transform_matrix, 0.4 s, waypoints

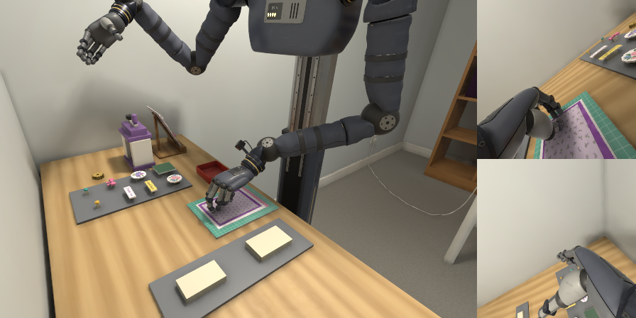R 457 -376 427, 41 78 -47, 69 -61 -39, 96, tips 15 -12 123, 21 106 124, 4 106 125, -13 107 122, -28 104 102. L 384 1 28, 37 -9 -93, -91 20 -38, 6, tips 15 -39 123, 24 -60 126, 6 -60 125, -10 -41 66, -21 -39 60. Base. Camera 798 428 477, -68 -58 -45, -66 75 2
right matrix: 0.589 0.695 0.413 0.457 0.169 -0.605 0.778 -0.376 0.790 -0.388 -0.474 0.427; gripper: 0.096; thumb: 0.015 -0.012 0.123; index: 0.021 0.106 0.124; middle: 0.004 0.106 0.125; ring: -0.013 0.107 0.122; little: -0.028 0.104 0.102
left matrix: -0.216 -0.905 0.366 0.384 -0.976 0.199 -0.085 0.001 0.004 -0.376 -0.927 0.028; gripper: 0.006; thumb: 0.015 -0.039 0.123; index: 0.024 -0.060 0.126; middle: 0.006 -0.060 0.125; ring: -0.010 -0.041 0.066; little: -0.021 -0.039 0.060
base: 0.000 0.000 0.000

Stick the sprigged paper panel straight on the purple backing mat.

right matrix: 0.589 0.695 0.412 0.458 0.170 -0.606 0.778 -0.376 0.790 -0.388 -0.475 0.427
left matrix: -0.164 -0.903 0.398 0.403 -0.986 0.155 -0.055 0.022 -0.012 -0.401 -0.916 0.050; gripper: 0.017; thumb: 0.015 -0.030 0.125; middle: 0.006 -0.061 0.125
